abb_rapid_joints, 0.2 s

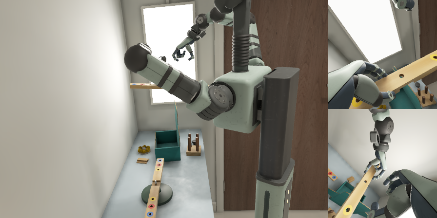R joints 161 30 81 112 65 -36 -23, 358 -36 532, 0 0 -100, 85 53 0, 29, tips 13 11 91, 14 68 92, 5 37 62, -8 34 55. L joints 141 39 60 108 29 -35 -34, 440 42 424, -31 -29 -91, -69 72 1, 30, tips 12 -17 104, 21 -59 106, 5 -60 105, -9 -36 47. Torso joints 744. Base. Camera -323 932 720, 61 -71 -34, -77 -63 -8
T_ROB_R: MoveAbsJ [160.9,29.6,81.4,112.3,64.9,-35.6,-22.5], vmax, fine, tool0;
T_ROB_R: g_MoveTo 29.0;
T_ROB_R: Set_thumb [13.3,10.6,91.0];
T_ROB_R: Set_index [13.5,67.7,91.8];
T_ROB_R: Set_middle [4.9,36.6,62.2];
T_ROB_R: Set_ring [-8.3,33.5,54.9];
T_ROB_L: MoveAbsJ [140.8,39.4,59.6,108.0,29.4,-35.4,-33.7], vmax, fine, tool0;
T_ROB_L: g_MoveTo 29.9;
T_ROB_L: Set_thumb [11.9,-16.9,104.5];
T_ROB_L: Set_index [20.6,-59.1,105.6];
T_ROB_L: Set_middle [4.9,-59.8,104.7];
T_ROB_L: Set_ring [-8.7,-35.9,47.2];
Set_torso [744.4];
Set_base [0.0,0.0,0.0];

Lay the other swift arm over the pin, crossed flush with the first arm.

T_ROB_R: MoveAbsJ [160.9,30.1,81.3,112.5,65.0,-35.5,-22.7], vmax, fine, tool0;
T_ROB_R: Set_thumb [13.3,10.5,91.0];
T_ROB_R: Set_index [13.5,67.8,91.8];
T_ROB_R: Set_middle [4.9,36.6,62.3];
T_ROB_R: Set_ring [-8.4,33.6,54.3];
T_ROB_L: MoveAbsJ [140.6,38.9,59.8,107.7,29.3,-35.4,-33.5], vmax, fine, tool0;
T_ROB_L: g_MoveTo 15.1;
T_ROB_L: Set_thumb [16.9,-50.0,92.4];
T_ROB_L: Set_index [18.2,-41.4,99.6];
T_ROB_L: Set_middle [4.4,-46.1,99.8];
T_ROB_L: Set_ring [-8.7,-35.3,47.7];
Set_base [-37.2,38.4,6.3];
